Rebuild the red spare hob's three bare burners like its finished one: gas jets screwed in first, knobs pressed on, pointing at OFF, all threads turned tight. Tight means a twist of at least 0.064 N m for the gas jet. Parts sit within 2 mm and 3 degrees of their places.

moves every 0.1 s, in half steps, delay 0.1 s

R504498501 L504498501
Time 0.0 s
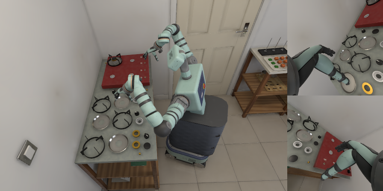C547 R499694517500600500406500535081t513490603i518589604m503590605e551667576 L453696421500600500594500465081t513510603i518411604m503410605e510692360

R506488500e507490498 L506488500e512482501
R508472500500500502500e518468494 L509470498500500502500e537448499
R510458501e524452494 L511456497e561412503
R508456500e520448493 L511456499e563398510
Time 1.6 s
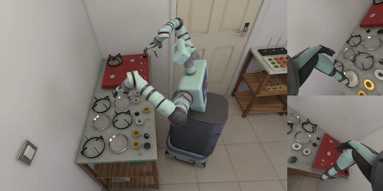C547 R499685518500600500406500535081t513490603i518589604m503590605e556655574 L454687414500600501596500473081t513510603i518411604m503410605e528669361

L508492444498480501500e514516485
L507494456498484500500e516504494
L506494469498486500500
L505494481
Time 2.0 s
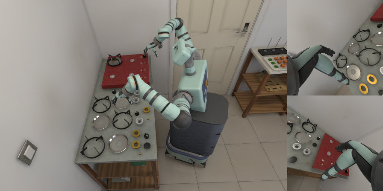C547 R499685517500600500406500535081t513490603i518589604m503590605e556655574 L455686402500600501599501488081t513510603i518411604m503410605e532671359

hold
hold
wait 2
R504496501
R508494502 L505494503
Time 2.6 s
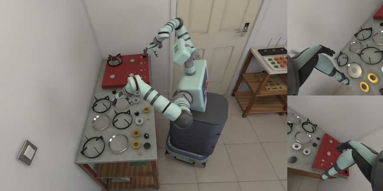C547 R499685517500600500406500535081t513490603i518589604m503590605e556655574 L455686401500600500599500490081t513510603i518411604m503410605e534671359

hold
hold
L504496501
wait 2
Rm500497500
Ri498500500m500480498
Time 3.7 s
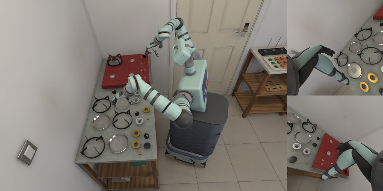C547 R500685518500600500406500535063t513490603i514589604m504541579e557655574 L455686401500600500599500490081t513510603i518411604m503410605e534670359

hold
Rm500499496
hold
B500499503
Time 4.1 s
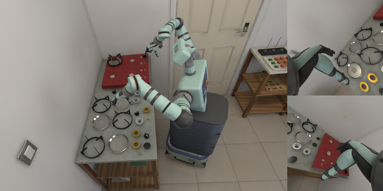C547 R500685518500600500406500535061t513489603i513589604m505537564e557655574 L455686401500600500599500490081t513510603i518411604m503410605e534670359

B499496509
B498493516
B498490523
B497486530
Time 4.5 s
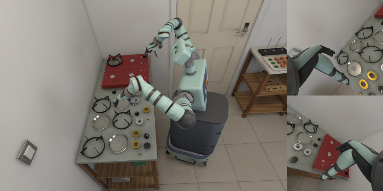C547 R499685516500600500405500532061t513489603i513589604m505537563e555655575 L458686398500600500600500493081t513510603i518411604m503410605e538670359

B496483537
B496480543
B496478549
B495475555
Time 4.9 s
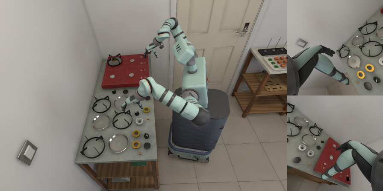C547 R498685512500600500402500520061t513489603i513589604m505537563e547655577 L472686390500600500600500505081t513510603i518411604m503410605e554670361

B495473560
B495471565
B495469569
B494467573
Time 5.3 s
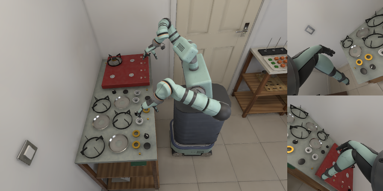C547 R497685505500600500400500501061t513489603i513589604m505537563e533655579 L495686380500600500597500524081t513510603i518411604m503410605e580670367

B494466576
B494464578
B494463580
B494463582
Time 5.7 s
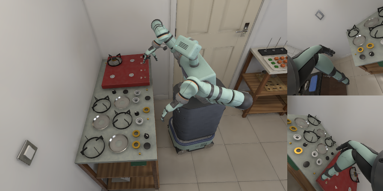C547 R497685497500600500403500478061t513489603i513589604m505537563e515655577 L525686375500600500589500547081t513510603i518411604m503410605e610670382

B494463582
B494463581
B494464580
B494464580
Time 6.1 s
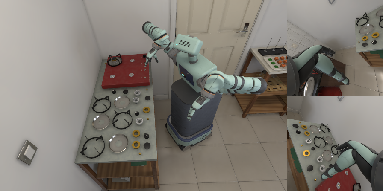C547 R500685489500600500411500454061t513489603i513589604m505537563e497655570 L557686378500600500574500567081t513510603i518411604m503410605e638670405

B494465578
B494466575
B494468571
B495469567
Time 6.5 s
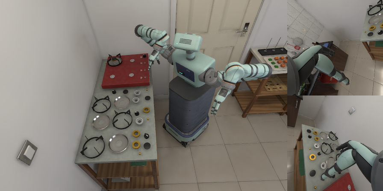C547 R504685481500600500425500434061t513489603i513589604m505537563e482655560 L586685387500600500556500583081t513510603i518411604m503410605e658670434

B495471563
B495474558
B496476553
B496479548
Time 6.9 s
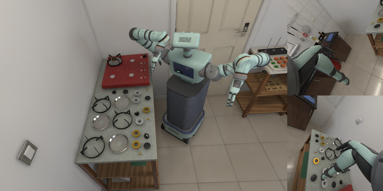C547 R508685477500600500439500421061t513489603i513589604m505537563e472655549 L607685400500600500539500592081t513510603i518411604m503410605e670670460

B496482541
B497484534
B497487528
B498491521
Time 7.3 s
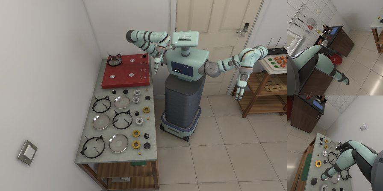C547 R512685474500600500449500414061t513489603i513589604m505537563e466655540 L619685409500600500528500596081t513510603i518411604m503410605e674670478

B499494514
hold
hold
hold
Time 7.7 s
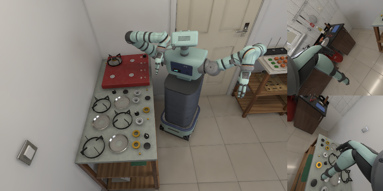C547 R513685473500600500452500412061t513489603i513589604m505537563e464655537 L622685412500600500524500597081t513510603i518411604m503410605e675670485

hold
hold
hold
hold
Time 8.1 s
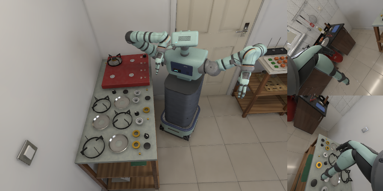C547 R513685473500600500452500412061t513489603i513589604m505537563e465655537 L622686412500600500524500597081t513510603i518411604m503410605e675670485

hold
R491498494500506500500t500503501i500497501
R484500483500514500500t500509501i500491501
R476514473500520500500t500511501i500489501
R470532465500526500500t500512500i500487500
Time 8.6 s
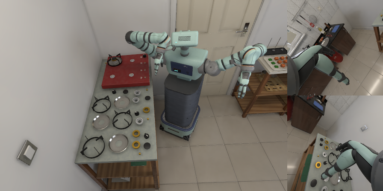C547 R511685471500600500447500415055t513493604i513585605m505537563e465655536 L622686412500600500524500597081t513510603i518411604m503410605e675670485

R465546458498530500500t500511500i500488500
R464554456498532501500t500512500i500487500
R462558455500534502500t500513500i500487500
R462558455500536500500t500511500i500489500
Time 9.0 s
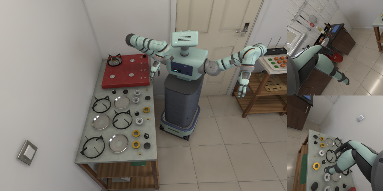C547 R504695461500600500430500429032t513508605i513568605m505537563e466657530 L622686412500600500524500597081t513510603i518411604m503410605e675670485

R462558455498536500500t500509500i500495500
R462558455498536501500t500501499i500496499m500500499
R463560458498534501500t501517495i502480494m500500498
R465562460498534500500t500502500i500499500m500499500
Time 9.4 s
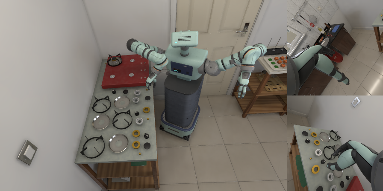C547 R496709450500600501413500451016t513519604i513558605m505537563e468662519 L622686412500600500524500597081t513510603i518411604m503410605e675670485

R466566462500534500500t501513497i501490497m500500499
R471570468500534502500t500495502i499509503m500500501
R478574474498536501500
R481576479498536500500t499493502
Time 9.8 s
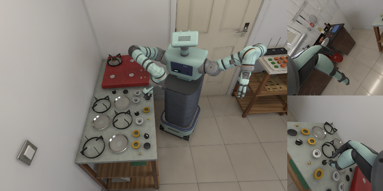C547 R488724441500600501403500476002t514528603i514549603m505537562e470670509 L622686412500600500524500597081t513510603i518411604m503410605e675670485

R485580486498534500500e506562454
R490582491498534500500e507562458
R495584497500534500500e514556462
R498584501500534502500e513562464
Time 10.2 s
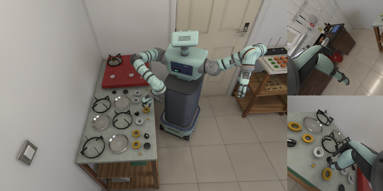C547 R485743437500600500400500503013t513521605i513557606m505537563e472682499 L622685412500600500524500597081t513510603i518411604m503410605e675670485

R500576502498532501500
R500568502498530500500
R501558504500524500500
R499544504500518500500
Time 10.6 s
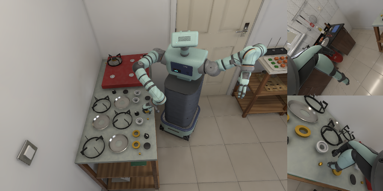C547 R485761436500600500404500528013t513521605i513557606m505537563e475694493 L622686412500600500524500597081t513510603i518411604m503410605e675670485

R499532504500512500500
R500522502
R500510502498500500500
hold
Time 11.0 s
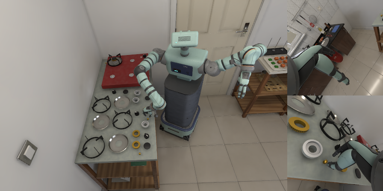C547 R485769436500600501407499537013t513521605i513557606m505537563e477700491 L622686412500600500524500597081t513510603i518411604m503410605e675670485

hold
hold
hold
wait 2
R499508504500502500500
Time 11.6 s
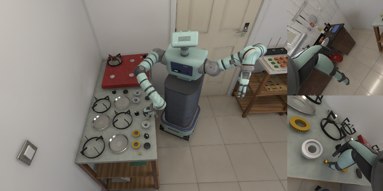C547 R485770436500600500407500537013t513521605i513557606m505537563e476701491 L622686412500600500524500597081t513510603i518411604m503410605e675670485

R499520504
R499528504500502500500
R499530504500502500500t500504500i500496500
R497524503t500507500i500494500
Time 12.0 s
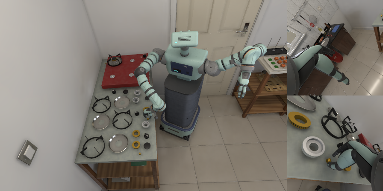C547 R485775437500600500408500539013t513521605i513557606m505537563e477704490 L622686412500600500524500597081t513510603i518411604m503410605e675670485

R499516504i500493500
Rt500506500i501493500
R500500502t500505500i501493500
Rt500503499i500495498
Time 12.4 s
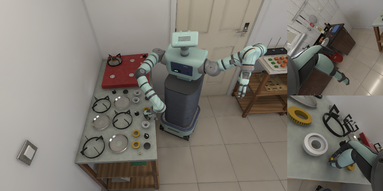C547 R485778437500600500408500539004t513527605i513550606m505537563e477706490 L622686412500600500524500597081t513510603i518411604m503410605e675670485

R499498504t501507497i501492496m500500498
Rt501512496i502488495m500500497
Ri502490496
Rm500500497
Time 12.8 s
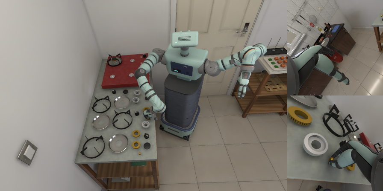C547 R485778437500600500408500539002t512528605i513548605m505537560e477707490 L622686412500600500524500597081t513510603i518411604m503410605e675670485

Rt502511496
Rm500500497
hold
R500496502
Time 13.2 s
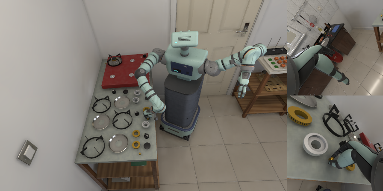C547 R485778437500600500408500539002t513528604i514549605m505537557e477706490 L622686412500600500524500597081t513510603i518411604m503410605e675670485

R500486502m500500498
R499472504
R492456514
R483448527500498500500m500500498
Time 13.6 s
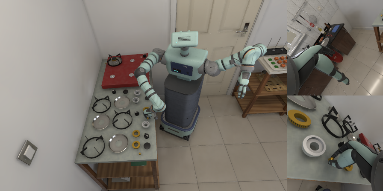C547 R485774437500600500408500539002t513528604i514549605m505537555e477704490 L622686412500600500524500597081t513510603i518411604m503410605e675670485

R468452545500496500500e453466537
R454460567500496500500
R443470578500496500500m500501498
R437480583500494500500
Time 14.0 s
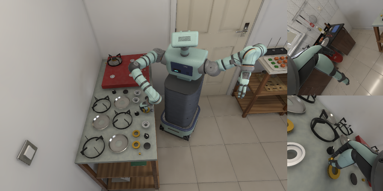C547 R476765448500600499407500536002t513528604i514549605m505537554e466696499 L622686412500600500524500597081t513510603i518411604m503410605e675671485

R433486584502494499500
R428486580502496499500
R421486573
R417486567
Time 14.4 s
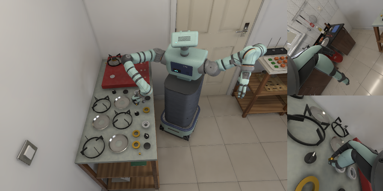C547 R461762465500600499405501532002t513528604i514549605m505538552e452690516 L622686412500600500524500597081t513510603i518411604m503410605e675671485

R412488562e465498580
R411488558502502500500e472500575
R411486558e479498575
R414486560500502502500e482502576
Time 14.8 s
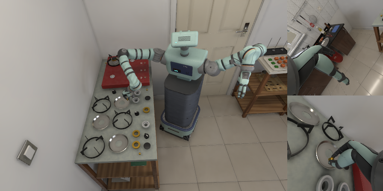C547 R441760478501600500406501533002t513528604i514549605m505538552e444689535 L622685412500600500524500597081t513510603i518411604m503410605e675671485

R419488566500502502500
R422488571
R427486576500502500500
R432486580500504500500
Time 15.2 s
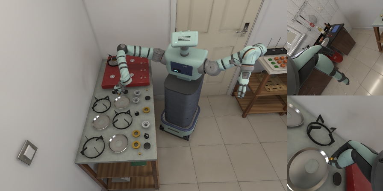C547 R423757493501600500406501534002t513528604i514549605m505538552e441689554 L622685412500600500524500597081t513510603i518411604m503410605e675670485

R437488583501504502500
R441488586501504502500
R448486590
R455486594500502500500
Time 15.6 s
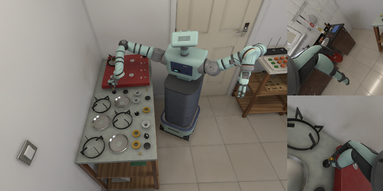C547 R409755511500600500407500537002t513528604i514549605m505538552e442690572 L622685412500600500524500597081t513510603i518411604m503410605e675670485

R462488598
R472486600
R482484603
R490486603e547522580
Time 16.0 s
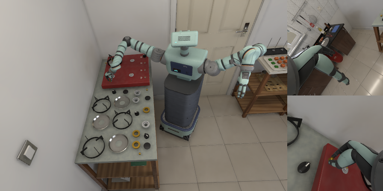C547 R401753533501600500407501537002t513528604i514549605m505538552e448693591 L622685412500600500524500597081t513510603i518411604m503410605e675670485

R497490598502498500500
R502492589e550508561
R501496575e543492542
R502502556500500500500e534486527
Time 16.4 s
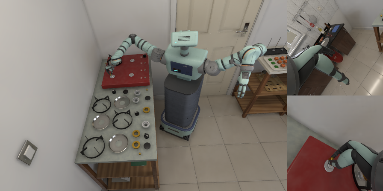C547 R400751554500600500407500536002t513528604i514549605m505538552e460697608 L622685413500600500524500597081t513510603i518411604m503410605e675670485

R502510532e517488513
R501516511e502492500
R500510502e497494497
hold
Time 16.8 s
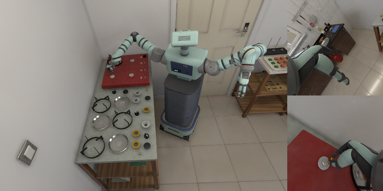C547 R399754560500600500407500536002t513528604i514549605m505538552e464694612 L622685412500600500524500597081t513510603i518411604m503410605e675670485

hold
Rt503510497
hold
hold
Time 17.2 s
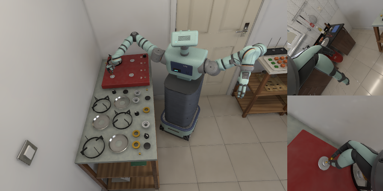C547 R399754560500600500407500536002t514528604i514549605m505538552e464694612 L622685412500600500524500597081t513510603i518411604m503410605e675670485

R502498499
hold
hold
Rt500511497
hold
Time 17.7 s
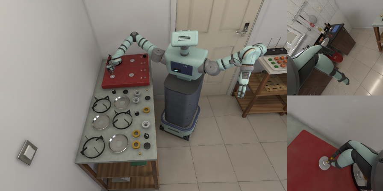C547 R399754560500600500407500536003t515528604i514549605m505538552e464694611 L622685412500600500524500597081t513510603i518411604m503410605e675670485

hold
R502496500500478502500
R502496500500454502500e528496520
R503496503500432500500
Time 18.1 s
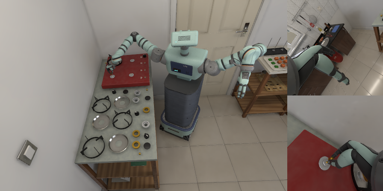C547 R399754560500600500404500530002t515528604i514549605m505538552e465694613 L622685412500600500524500597081t513510603i518411604m503410605e675670485

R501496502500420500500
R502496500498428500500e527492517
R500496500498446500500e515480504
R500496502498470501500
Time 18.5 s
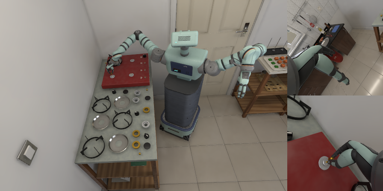C547 R400754560500600500403500477002t515528604i514549605m505538552e473693617 L622685413500600500524500597081t513510603i518411604m503410605e675670485

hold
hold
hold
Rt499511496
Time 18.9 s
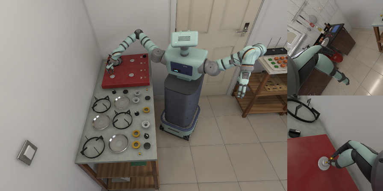C547 R399754560500600500407499464002t515528604i514549605m505538552e474692618 L622685412500600500524500597081t513510603i518411604m503410605e675671484

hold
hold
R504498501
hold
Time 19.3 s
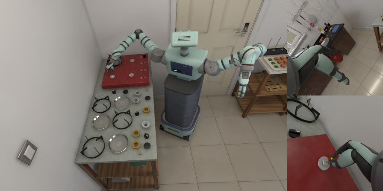C547 R400754560500600499407500464002t513529604i514549605m505538552e474692618 L622685412500600500524500597081t513510603i518411604m503410605e675671484

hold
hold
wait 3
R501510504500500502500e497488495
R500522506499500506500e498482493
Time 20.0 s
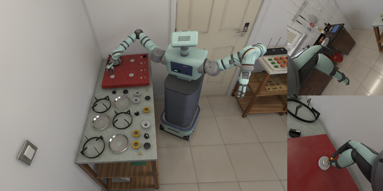C547 R400755560499600499407499464002t513529604i514549605m505538552e474692618 L622685412500600500524500597081t513510603i518411604m503410605e675671484

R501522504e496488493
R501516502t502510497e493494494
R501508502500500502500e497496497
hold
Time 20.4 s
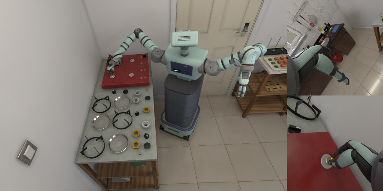C547 R400759560497600499407497464003t513528604i514549605m505538552e473689616 L622685412500600500524500597081t513510603i518411604m503410605e675670484

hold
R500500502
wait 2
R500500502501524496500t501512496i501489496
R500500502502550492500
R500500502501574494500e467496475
